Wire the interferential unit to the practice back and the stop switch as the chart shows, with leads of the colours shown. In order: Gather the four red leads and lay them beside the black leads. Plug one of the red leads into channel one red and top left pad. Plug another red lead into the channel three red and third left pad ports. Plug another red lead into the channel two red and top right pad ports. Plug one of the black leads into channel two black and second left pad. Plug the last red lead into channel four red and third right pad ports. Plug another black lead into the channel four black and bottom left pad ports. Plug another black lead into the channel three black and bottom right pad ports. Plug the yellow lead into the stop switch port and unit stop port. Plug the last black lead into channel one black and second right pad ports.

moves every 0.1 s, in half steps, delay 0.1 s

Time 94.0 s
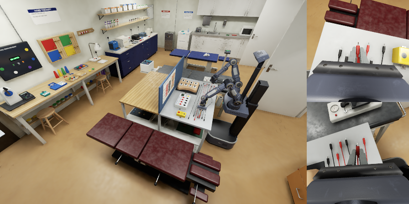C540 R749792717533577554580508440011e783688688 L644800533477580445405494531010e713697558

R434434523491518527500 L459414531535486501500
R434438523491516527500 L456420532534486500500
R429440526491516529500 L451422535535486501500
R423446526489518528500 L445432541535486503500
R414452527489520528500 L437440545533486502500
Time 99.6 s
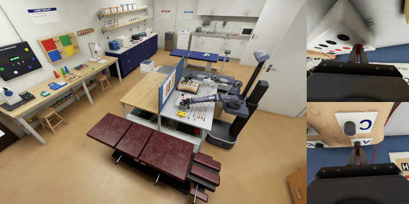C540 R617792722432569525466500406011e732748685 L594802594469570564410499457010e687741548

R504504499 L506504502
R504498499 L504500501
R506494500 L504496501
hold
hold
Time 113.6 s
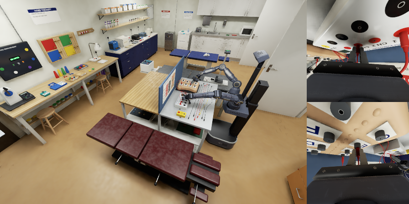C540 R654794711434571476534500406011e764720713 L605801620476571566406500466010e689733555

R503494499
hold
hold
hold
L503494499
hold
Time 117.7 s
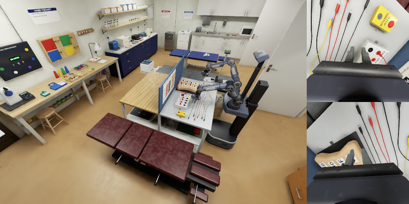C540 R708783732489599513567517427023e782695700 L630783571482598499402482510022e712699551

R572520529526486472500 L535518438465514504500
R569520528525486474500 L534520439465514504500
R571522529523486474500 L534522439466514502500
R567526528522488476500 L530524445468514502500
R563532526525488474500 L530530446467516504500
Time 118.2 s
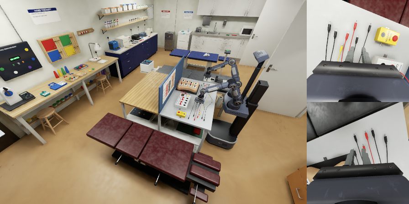C540 R727789740511593535579513440023e784693697 L639789554477593471405485528022e717695553

R554540521523486474500 L526540452465516504500
R543546518522486476500 L519546460466514502500
R531554514522488476500 L514554471466514502500
R524558512522488476500 L509558478465514504500
R514548509519490481500 L505546485472512504500
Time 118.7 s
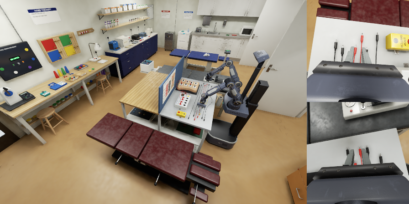C540 R739802745526579556588504453023e774696696 L644802543469579447411495545022e714696560

R511536506515492486500 L506536489479508502500
R508516501509496492500 L506518495489504501500
hold
R503498499
hold
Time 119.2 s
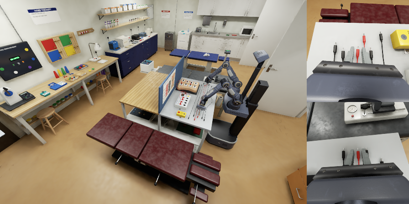C540 R741809746530570564590500457023e764702694 L645809542464571439414500550022e708701568

hold
hold
L500500500
L500502500
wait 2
R503504499 L503502499
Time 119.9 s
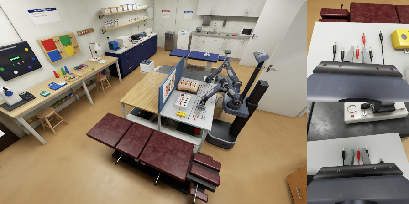C540 R741809746530570564590500457023e764702694 L645809542465571439414500550022e708702568

R503524499 L502522501
R500544500 L501542503
R499542502 L499540502
R502528501 L503526499
R503512499 L503512499
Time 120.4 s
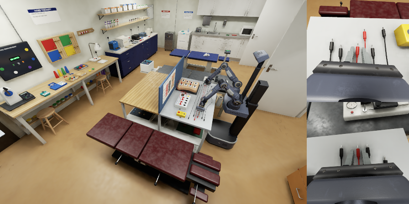C540 R741816746530570564590500457023e760707695 L644816542465571439414500550022e704706571

R503504499 L503506499
hold
hold
R502500501500500500477 L502500501500500500477
hold
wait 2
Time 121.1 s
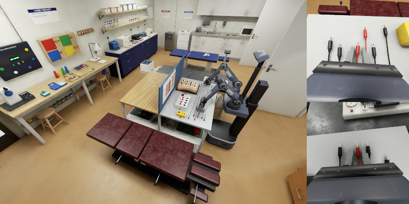C540 R741818746530570564590500457023e758708696 L644818542464571439414500550022e702708572

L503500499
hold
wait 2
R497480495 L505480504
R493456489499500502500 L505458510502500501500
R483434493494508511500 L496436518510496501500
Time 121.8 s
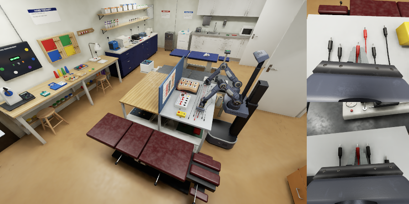C540 R740817746530570564590500457011e759707695 L644817542464571439414500550011e703707571

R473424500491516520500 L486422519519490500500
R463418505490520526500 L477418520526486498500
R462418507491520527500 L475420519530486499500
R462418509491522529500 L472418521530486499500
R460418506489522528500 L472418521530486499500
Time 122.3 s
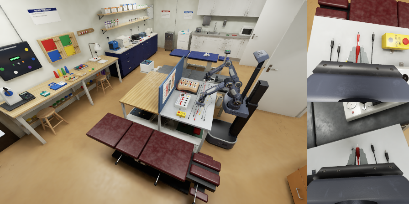C540 R732796746525580555583512445011e773696694 L640797548470581450409492542008e714696561

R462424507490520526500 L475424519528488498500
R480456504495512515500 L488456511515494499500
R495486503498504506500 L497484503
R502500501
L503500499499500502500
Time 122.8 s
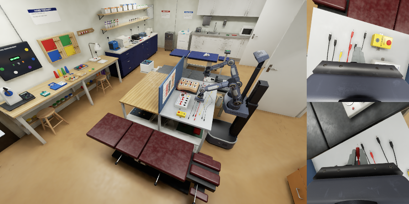C540 R725782747517587546571522433011e779693695 L635782552475590464406486532000e718694555

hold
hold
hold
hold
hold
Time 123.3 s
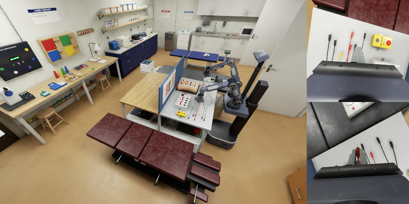C540 R725782747517587546571522433011e779693695 L635782552474589463406486532000e718694555

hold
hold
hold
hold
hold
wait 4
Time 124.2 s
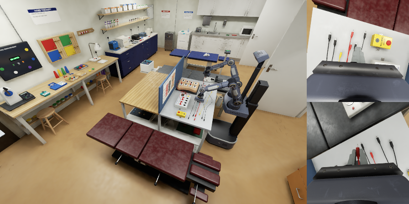C540 R725782747517587546571522433011e779693695 L635782552474589463406486532000e718694555

hold
L498522487490502499500
L494550473479504500500
L491570463470506501500
L490576459464508501500
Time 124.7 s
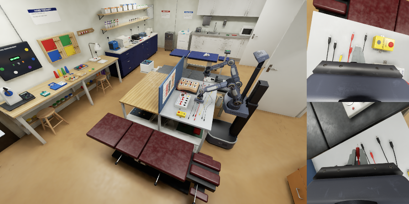C540 R725782747517587546571522433011e779693695 L634788549474586457407489534000e715696557

L489580461465508499500
L491582463466508500500
L495578475479506502500
L499568489
L501550496
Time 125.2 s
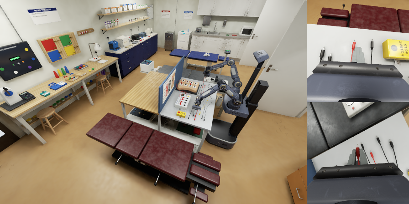C540 R725782747517587546571522433011e779693695 L631810539470571436409500542000e701710569

L503532499
L507512498
L512502495
L521498492
L529498488
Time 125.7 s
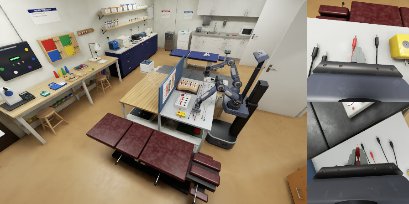C540 R725782747517587546571522433011e779693695 L632818538470571436409500542000e698714571

L531498487
L530494486
L515478492
L501460504500500500520
L500460527500510500500
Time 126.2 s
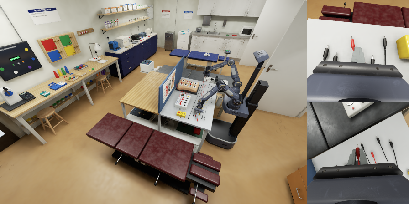C540 R725782747517587546571522433011e779693695 L638816535470570436409500542000e701710570

L506472548500520500500
L507482557500516500500
L504488552
L502494532
L503498511
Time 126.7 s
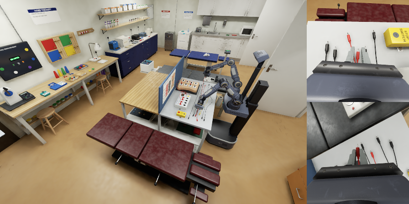C540 R725782747517587546571522433011e779693695 L639809547463571439414500552020e706704573

hold
hold
hold
hold
hold
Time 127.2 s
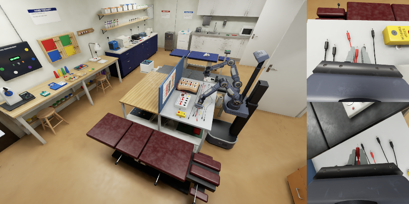C540 R725782747517587546571522433011e779693695 L639809549463571439414500551020e706704574

hold
L494522486500500500497
L488542473500502500500
L490542478
L497528491
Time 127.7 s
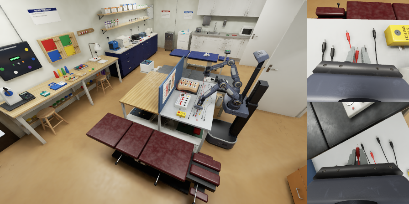C540 R725782747517587546571522433011e779693695 L637814546463571439414500552020e703708574

L503514503
L506504508
L512500514
L515498519
L512498516
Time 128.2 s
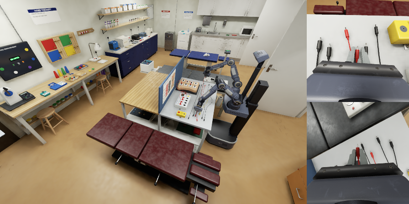C540 R725782747517587546571522433011e779693695 L638818547463571440415500552017e701710576

L506500508
hold
L502500501
L502500501500500500483
hold
hold
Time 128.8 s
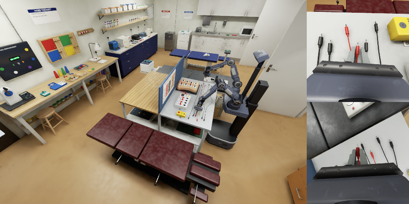C540 R725782747517587546571522433011e779693695 L639818549463570439415500552017e701710577

hold
hold
hold
hold
hold
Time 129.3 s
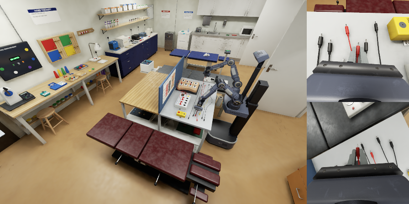C540 R725782747517587546571522433011e779693695 L639818549463570439415500552011e701710577

hold
hold
hold
R494472494 L503470505503500499500
R487448489499502502500 L502440513506498500500
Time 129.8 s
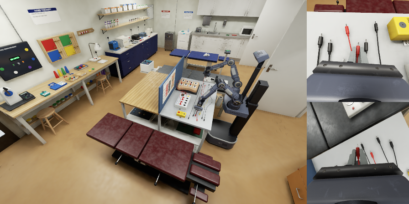C540 R725782747517587546571522433011e779693695 L639818549463570439415500552011e701710577

R479446493497506510500 L492418518517492499500
R472460502496510513500 L479414519528486498500
R466464508495512515500 L473408519532484498500
R464464507495512517500 L473410519532484498500
R463464509492512518500 L473408519534484498500
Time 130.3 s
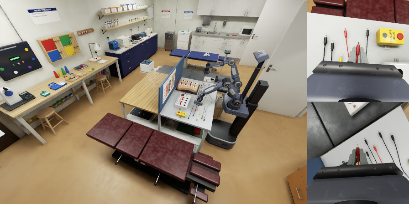C540 R718770747512589543564526428011e780692694 L635797554469581451410492544011e711699565

R463466509493514517500 L473408519534484498500
R461466511495514517500 L472406523534482498500
R459468510495512517500 L470408522534482500500
R455470511494514519500 L465414525534484500500
R448470511493516521500 L454418532534484498500
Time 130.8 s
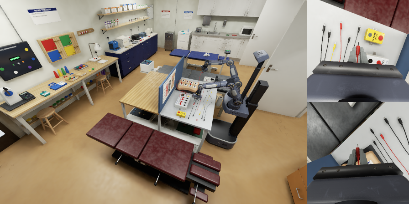C540 R707761750502593536550530419011e776695696 L627772560476594475405483524010e715696556

R437474513493516523500 L446436537532486498500
R428478515492518525500 L445450539530486499500
R419482516491520529500 L456464540527486500500
R417486516491522529500 L473476540525486500500
R431490507490522530500 L487486540525486500500
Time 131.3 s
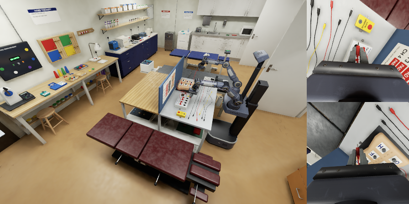C540 R688754754487595530528532410011e765705699 L614755570480598501402480505010e703707559

R445494495490522530500 L497492543525488500500
R454494492490522530500 L501494542525488500500
R451496491488522530500 L498496546528488498500
R448500492489522528500 L492502546528488498500
R444504491491522529500 L487508548527488500500
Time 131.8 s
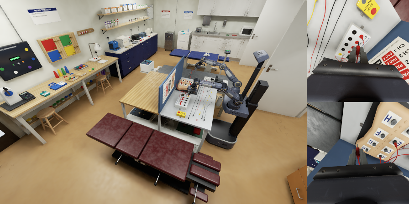C540 R671753753467591525499527404011e758712700 L611753582480595522402482488010e700711559

R438512489490520530500 L482522551525486500500
R433524487490520530500 L475538557528486498500
R426540487491520529500 L465556558532486500500
R427548485491520527500 L459568556532484500500
R429552486491520527500 L458574554534484498500
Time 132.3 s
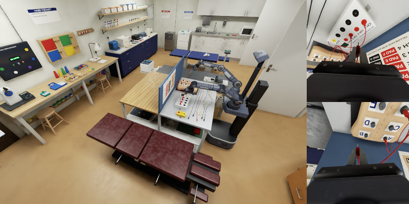C540 R652759751448582526474514404011e752718700 L604762597477587544405489472010e696717558

R435550488492518525500 L460572546534484500500
R446554491494512519500 L475570532527486500500
R458558495496508513500 L490570520519490500500
R472560502498506508500 L506566506510496501500
R481562507 L522564497
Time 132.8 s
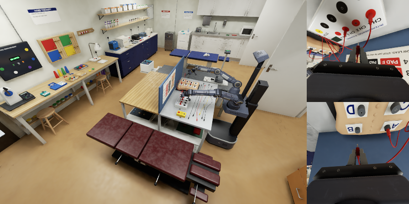C540 R635774748437573529459501409011e743732698 L595782608471573562409500458010e689730556

R487554508 L524552491
R491542508 L519542493
R497524503 L511524497
L507506498
hold
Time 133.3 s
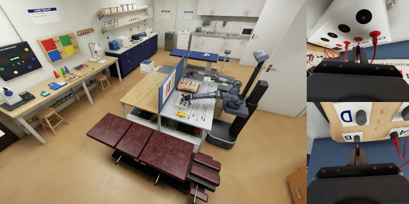C540 R630787750437572529458500409011e737751696 L599796607471572563409500457010e690731551

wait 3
R507498498
hold
hold
R507506498 L504504501
R504512499 L504510501
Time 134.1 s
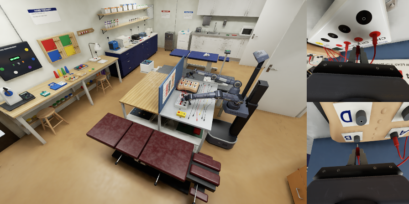C540 R630787750437572529458500409011e737751696 L599796607471572563409500458010e690731551

R506512500 L502512501
R507512498 L502510501
R507508498 L504508501
R507510498 L504508501
hold
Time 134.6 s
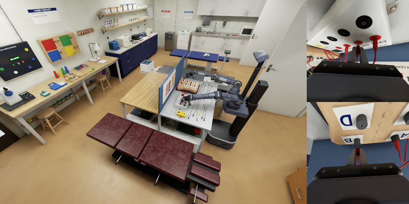C540 R630790750437572529458500409011e737749697 L599799607471572563409500458010e689732550

L503504499
hold
hold
R505502497
R505494497
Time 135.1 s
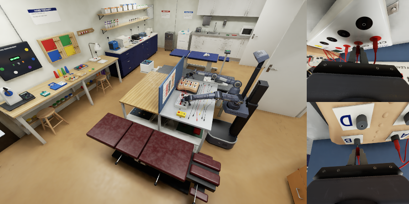C540 R630790750436571530458500409011e738749697 L599799607470571563409500458010e689733550

R505492497
hold
R507500498
R506506500
R506508500
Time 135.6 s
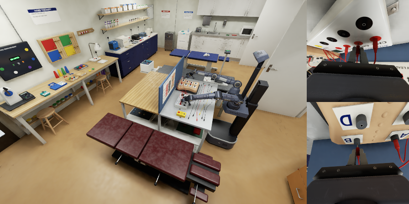C540 R630790750437572529458500409011e737750697 L599799607471572563409500458010e689733550

R505510497
hold
hold
R504506499
hold
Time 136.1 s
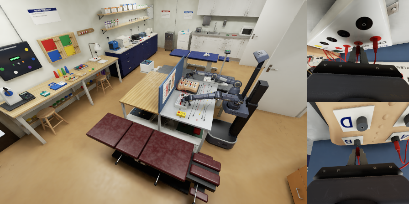C540 R630791750437572529458500409011e738749697 L599799607470571563409500458010e689733550

R504506499 L503504499
R504514499 L504512499
R505524497 L504522499
R507532498 L504526499
R508536496 L506530500
